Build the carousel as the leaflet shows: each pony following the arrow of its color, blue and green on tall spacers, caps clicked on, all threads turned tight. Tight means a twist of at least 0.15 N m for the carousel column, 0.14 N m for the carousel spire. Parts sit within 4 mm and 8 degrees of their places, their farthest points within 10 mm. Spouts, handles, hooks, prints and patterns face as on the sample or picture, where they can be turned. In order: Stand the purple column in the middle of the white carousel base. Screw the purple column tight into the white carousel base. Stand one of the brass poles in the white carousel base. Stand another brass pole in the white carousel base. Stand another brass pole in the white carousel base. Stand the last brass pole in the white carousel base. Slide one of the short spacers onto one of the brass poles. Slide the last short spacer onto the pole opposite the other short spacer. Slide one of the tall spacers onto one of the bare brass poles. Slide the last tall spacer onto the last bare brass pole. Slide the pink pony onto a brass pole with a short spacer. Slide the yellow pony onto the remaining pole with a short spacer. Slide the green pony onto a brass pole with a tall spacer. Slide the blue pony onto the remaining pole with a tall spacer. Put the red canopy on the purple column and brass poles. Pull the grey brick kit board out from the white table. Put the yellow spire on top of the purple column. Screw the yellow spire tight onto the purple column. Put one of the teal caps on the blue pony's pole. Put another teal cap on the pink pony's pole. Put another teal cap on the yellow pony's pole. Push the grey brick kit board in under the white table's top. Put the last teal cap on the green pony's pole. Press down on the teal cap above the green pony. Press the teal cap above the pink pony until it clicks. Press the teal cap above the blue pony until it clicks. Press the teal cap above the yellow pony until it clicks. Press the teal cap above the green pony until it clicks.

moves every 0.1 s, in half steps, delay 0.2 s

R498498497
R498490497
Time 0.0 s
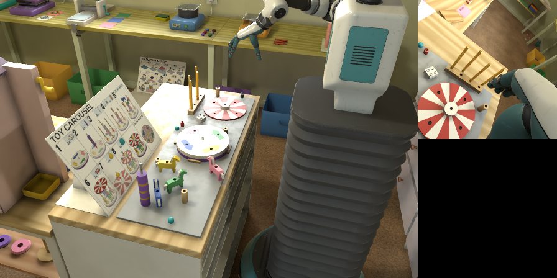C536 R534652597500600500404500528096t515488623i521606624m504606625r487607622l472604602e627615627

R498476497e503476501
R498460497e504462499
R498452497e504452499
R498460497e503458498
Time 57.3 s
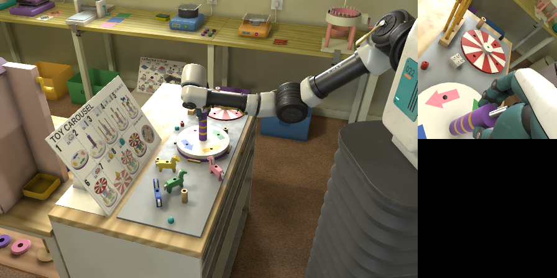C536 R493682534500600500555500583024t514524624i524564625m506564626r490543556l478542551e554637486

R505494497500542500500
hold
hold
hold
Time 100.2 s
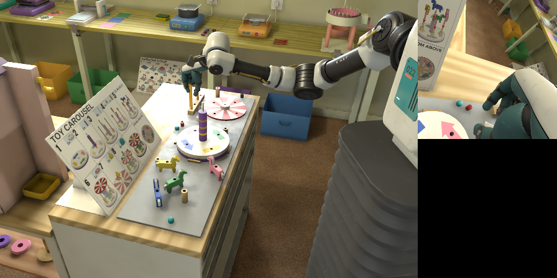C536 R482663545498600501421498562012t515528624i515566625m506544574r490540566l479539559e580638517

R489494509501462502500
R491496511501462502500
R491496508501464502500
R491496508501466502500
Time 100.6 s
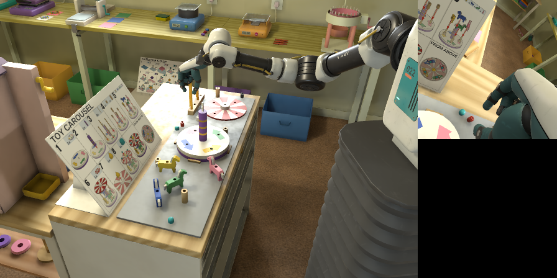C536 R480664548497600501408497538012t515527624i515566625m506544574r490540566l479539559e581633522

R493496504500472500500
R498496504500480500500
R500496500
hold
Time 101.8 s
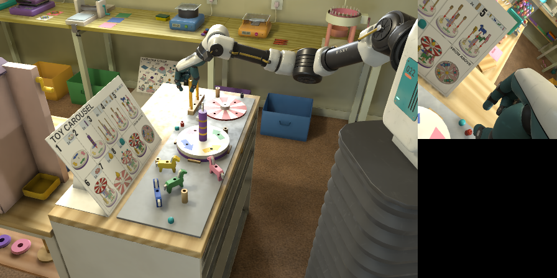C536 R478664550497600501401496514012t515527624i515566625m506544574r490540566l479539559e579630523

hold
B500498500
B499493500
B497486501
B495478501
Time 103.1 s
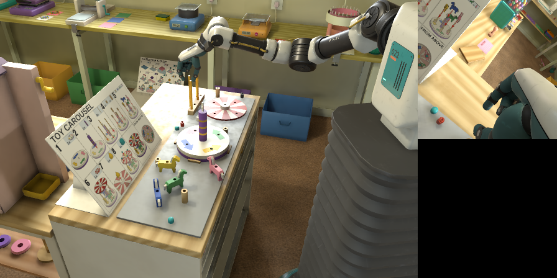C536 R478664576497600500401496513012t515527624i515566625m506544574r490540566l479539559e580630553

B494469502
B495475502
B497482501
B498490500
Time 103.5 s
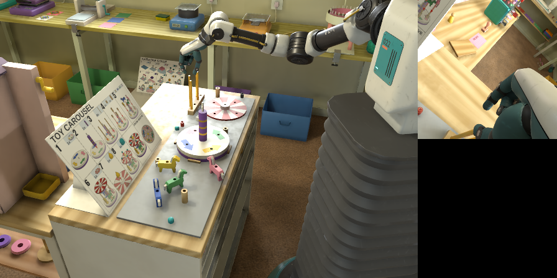C536 R479664590496600500401496512012t515527624i515566625m506544574r490540566l479539559e581630566

hold
hold
hold
hold
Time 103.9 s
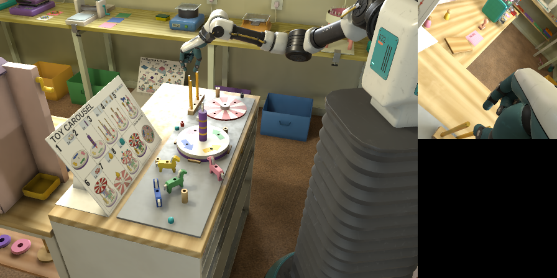C536 R479664593497600501401496512012t515527624i515566625m506544574r490540566l479539559e581630569

hold
hold
hold
hold
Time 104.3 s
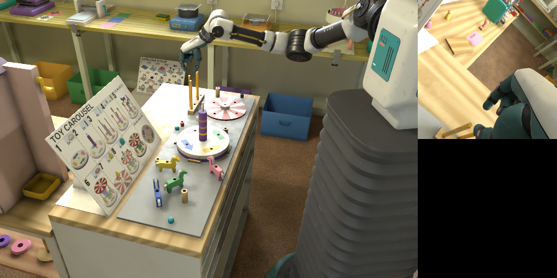C536 R479664593497600500401497512012t515527624i515566625m506544574r490540566l479539559e581630568

hold
hold
R503508498
R506520498
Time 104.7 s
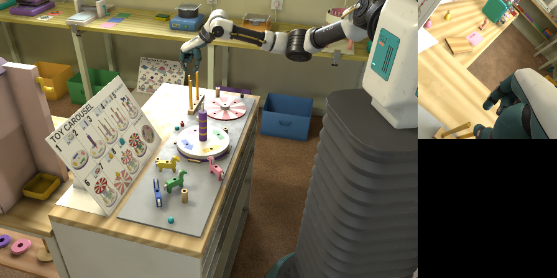C536 R479664593497600501401496512012t515527624i515566625m506544574r490540566l479539559e581630568

R506526498
R504524499
R502514499
hold
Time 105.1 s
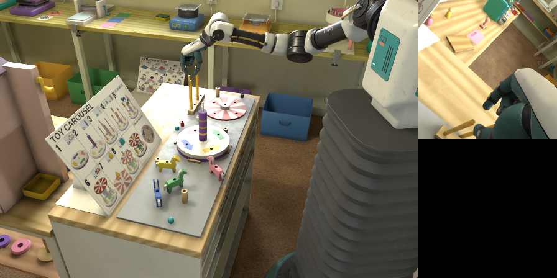C536 R480668593497600500401497512012t515527624i515566625m506544574r490540566l479539559e582632568

hold
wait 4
R501494497
hold
hold
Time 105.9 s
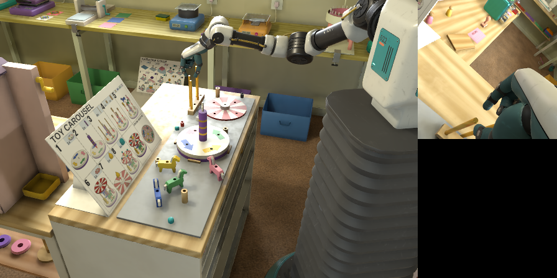C536 R480670593497600501401496512012t515527624i515566625m506544574r490540566l479539559e582632567

R503496498
R503500498
R503516498
R502536499
R502544499
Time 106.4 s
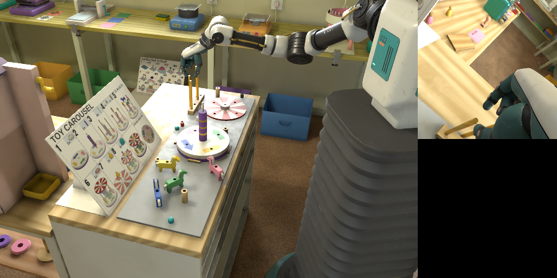C536 R480671593497600500401497512012t515527624i515566625m506544574r490540566l479539559e582633567

R503538501
R502522499
R503508498
hold
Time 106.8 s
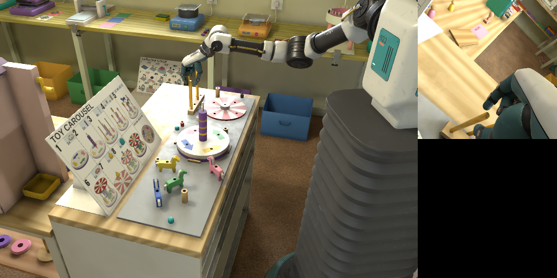C536 R480680593497600500401497512012t515527624i515566625m506544574r490540566l479539559e581635564

hold
R502494499t500505500i500496500
hold
Rt500505500i500496500
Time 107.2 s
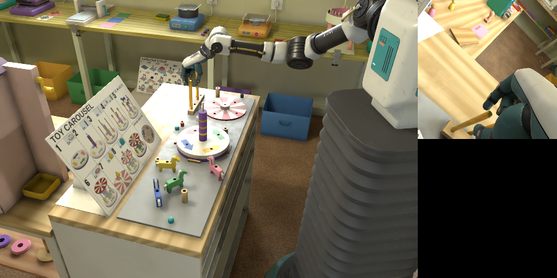C536 R480680593497600501401496512011t515528624i515565625m506544574r490540566l479539559e581635564

Rt500504500i501495500
Rt500504500
Rt500504500i501495500
Rt500504500i500495500
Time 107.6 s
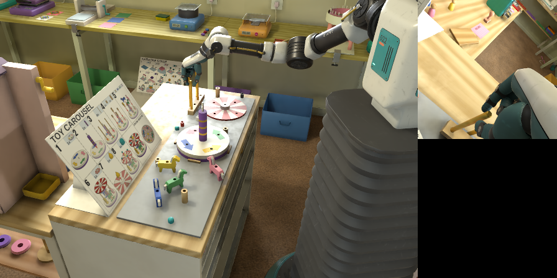C536 R480680593497600500401497512002t515534624i516559625m506544574r490540566l479539559e581635564

Rt500504500i500495500
Rt500503499i500497499
Rt501507497i501493497m500500497r500500498l500501498
Rt501509497i501492497r500500497l501500497
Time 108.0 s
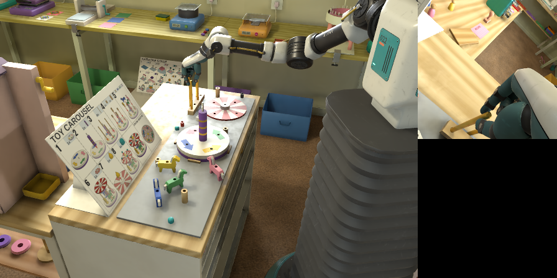C536 R480679593496600501401496512000t515536625i516557626m506544574r490540566l479539559e581635564

Rt501510497i502491497m500500497l501500497
Rm500500497r500500497l501500498
Rm500500497r500500497l500500498
Ri501491497m500500497l500500498
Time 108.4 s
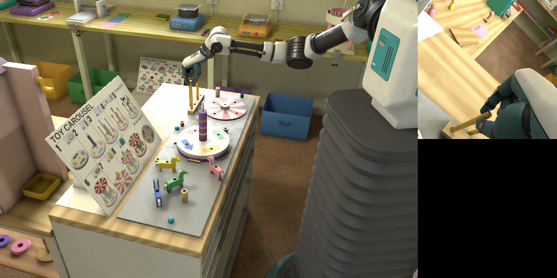C536 R480680593497600500401496512000t515537624i517556626m506544571r491540563l479539556e581635564

R502492496m500500497r500500497l500500498
R502474496
R501454494m500500497r499501497l500501498
R502446474
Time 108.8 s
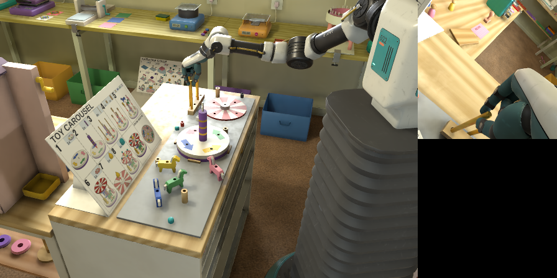C536 R480678593497600500401496512000t515537624i516556625m506544567r491540559l479539554e581635565

R502450446m500500497l500501498
R501468415
R498482393501500502500m500501498r500501499l500501499
R500492385
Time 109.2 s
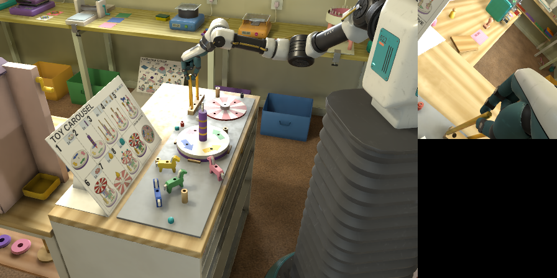C536 R479669584496600501401496512000t515537624i516556626m507544564r490541557l478541552e583636565

R500492385501498502500
R498492386r500501499
R498492386501500502500
R500492385
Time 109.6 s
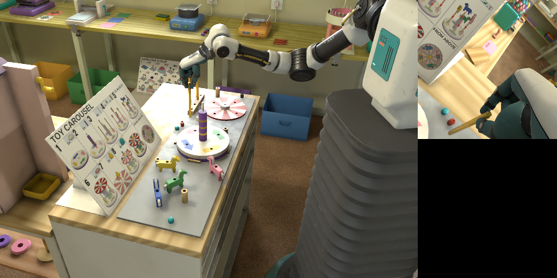C536 R479668560495600502401495512000t515537624i516556626m507545563r490542556l478541551e582646552

R500492385
R499490390501500502500
R501494401
R501508430
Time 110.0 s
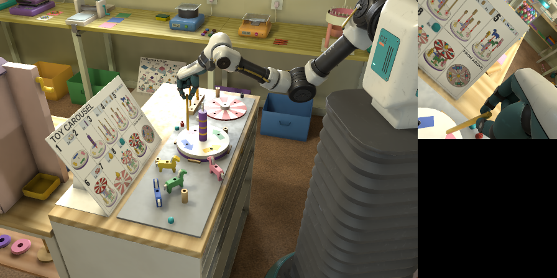C536 R478667536494600502401494512000t515537624i516556626m507545563r490542556l478541551e577654530

R502520460
R502518484
hold
hold
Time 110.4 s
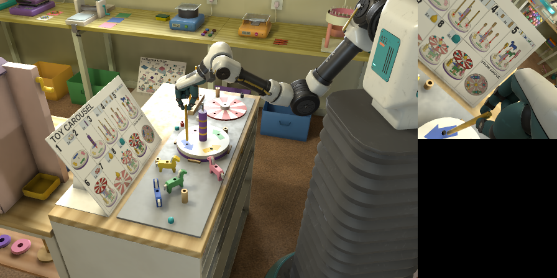C536 R478670526494600503401494512000t515537624i516556626m507545563r490542556l478541551e577657519

R503496498
R503498498
R503510498
R503520498
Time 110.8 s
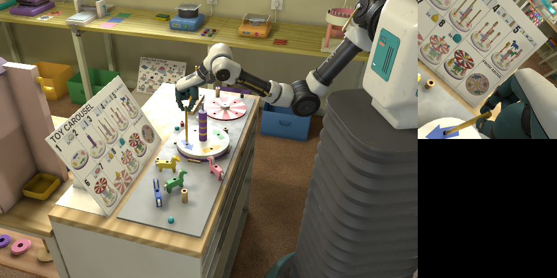C536 R478671526494600502401494512000t515537624i516556626m507545563r490542556l478541551e577657519

R502524496502500499500
R499524496
R501520497501498497500
Rr500501500
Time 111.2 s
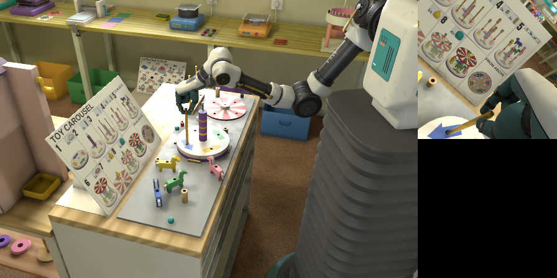C536 R478675526494600503401494512000t515541623i517552624m507545563r490542556l478541551e579658518

R502496499
Rt500501501i500499501m500499512r500498510l501498508
Rr500497510
Rt500491501i499506501m500499506r500499505l500499504
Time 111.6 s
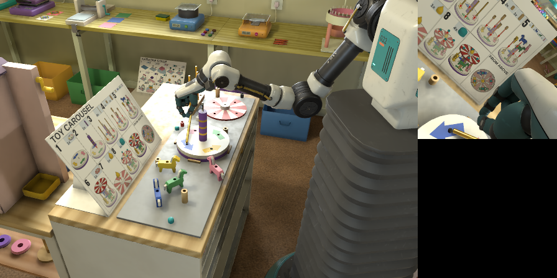C536 R478677526495600503401495511000t515541623i517553625m507544565r490542558l478541553e579658518

Rt500487500i498513500m500500503r500500502l500500502
Rr500500501
Ri499509500
hold
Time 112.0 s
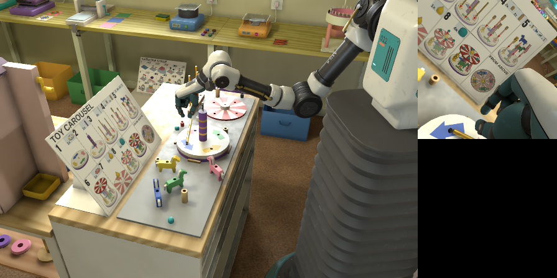C536 R478677526495600503401495511008t515530624i515563626m507543574r490540565l479539559e579658518

hold
R502494499
R502480499
R502464499
R501458497
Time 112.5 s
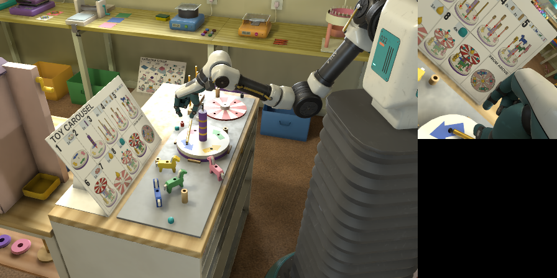C536 R478676526495600503401495511012t515527624i515566626m507544575r490540566l479539559e578657518

R501462497
R502474499
hold
hold
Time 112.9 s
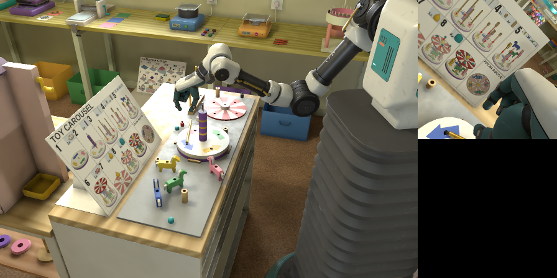C536 R478669526495600503401495511012t515527624i515566626m507544575r490540566l479539559e576656518

hold
Rt500499500i500502500
Rt500491502i499512502
Rt500477502i499526501
Rt500467500i500533499
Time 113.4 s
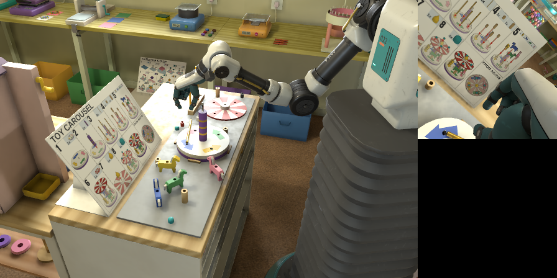C536 R478669526495600503401495511016t515525625i515570626m507544575r490540566l479539559e576656519

Rt500469497i501527496
hold
hold
hold
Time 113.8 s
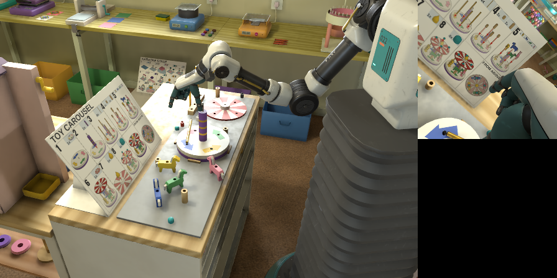C536 R478669526495600503401495511068t515490624i515604624m507544575r490540566l479539559e576656519

hold
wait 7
R499502506t500510502i500490502
R494508513496500501500t501516501i500482498
R491512518494500499500t500515499i500484496
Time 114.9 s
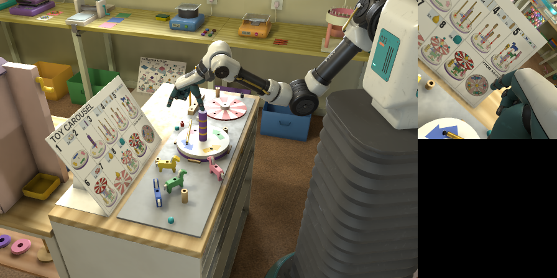C536 R478669526495600503401495511069t515490623i515603624m507544575r490540566l479539559e576656519

R489512519493500500500t500510495i500487488
R487514523493500500500t500509489i501488485
R485518527491498501500t501511484i501489488
R482520531490498499500t501511487i501490494
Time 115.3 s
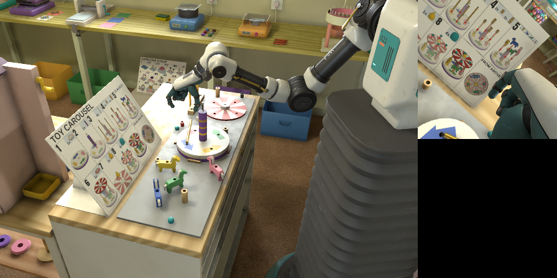C536 R475672531496600498401496511039t515508620i516581614m507544575r490540566l479539559e575655525

R483522536488498501500t501512492i501491499
R487524538488498501500t500510497i501490500
R491526537488498501500t501511499i501495500
R496528537488498501500t500504500i500499499
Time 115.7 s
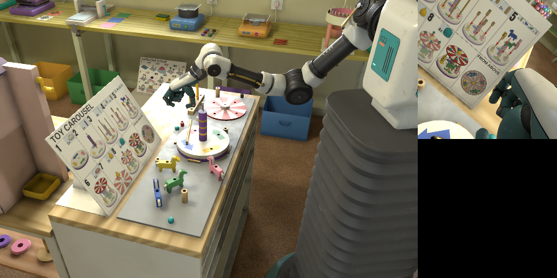C536 R471678538496599490401497510019t517522607i517568608m507544575r490540566l479539559e574652533

R498528537488498501500t500498500i500498499m500500498r500500499l500500499
R505528540488500501500t500499500i500498500m499500500r500500501l500500501
R510526539487500502500t500502500
R517526537487498499500t501504500m500500501r500500501
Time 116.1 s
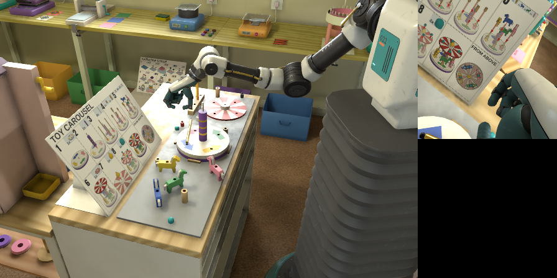C536 R470684546496598481400498509014t517525606i518565607m506544574r490540565l479539559e575649541

R521526534487498499500t500500499i500499500
R522526533488498501500t500502499i500496499m500500498r500500498l500500498
R522526533488498501500t500500499i500499500m500501500r500500499l500500499
R523526530490498499500t500503500i500497499m500500499r500500498l501500499
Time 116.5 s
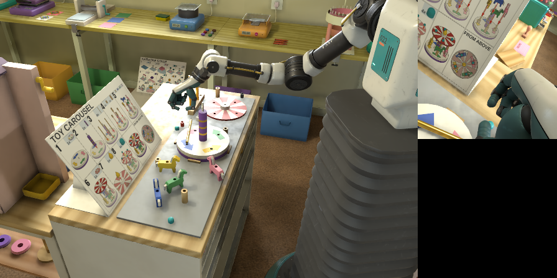C536 R474691553497596472400499508011t517528606i518564607m506543574r490540566l478539560e578647548

R523528528491500501500t501501501i500502501m500500501r500500501l501500501
R523528523493500500500
R518524519493498500500l500500501
R512522511
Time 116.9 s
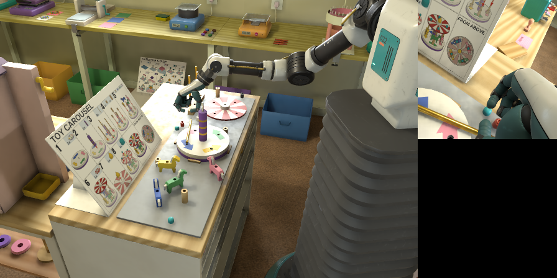C536 R478697559497594465400500507009t518530606i518564608m506543574r490540566l479539559e581645553

R508518504
R504518499500500500500
R504516499
R502508499
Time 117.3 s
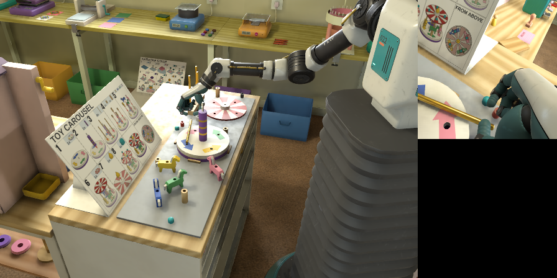C536 R480702561497593463400500506009t518530607i518564608m506543574r490540566l479539560e581645553

R502500499
hold
hold
R502512499
R501528497
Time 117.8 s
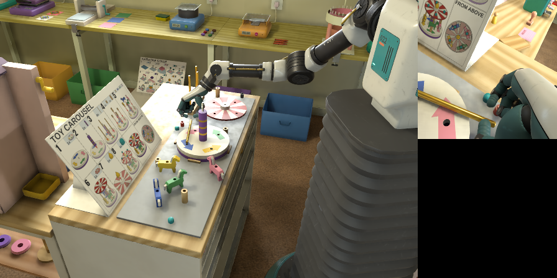C536 R480704562497593463400500506009t518530607i518564608m506543574r490540566l479539560e580645553

R501534497
R502528499
R502514499500500500500
R503502498
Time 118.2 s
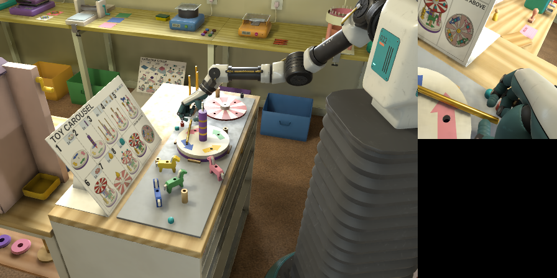C536 R480710562498593463400500506009t518530607i518564608m506543574r490540566l479539560e577645550

hold
hold
hold
Rt499505500i500495500
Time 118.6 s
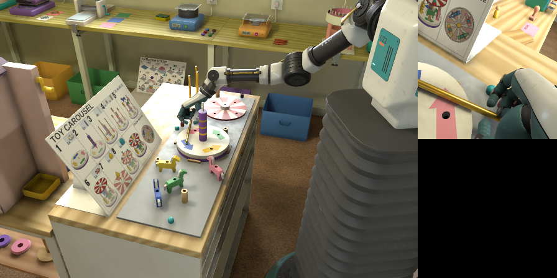C536 R480711562498593463400500506009t518530607i518564608m506543574r490540566l479539560e577645550

hold
Ri501494500
Rt500502500i501494500
Ri500494500
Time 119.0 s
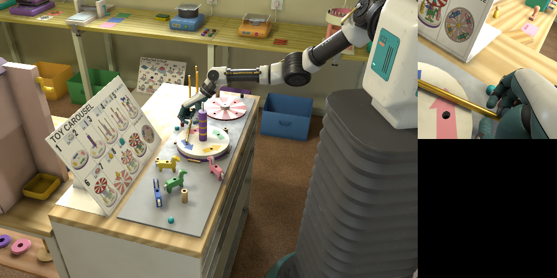C536 R480711562498593463400500506003t517534607i518560608m506543574r490540566l479539560e577645550

Rt500501500i500494500
Rt500499499i500498498
Rt501502498i501497497m500500498r500500497l500500498
Rm500500497
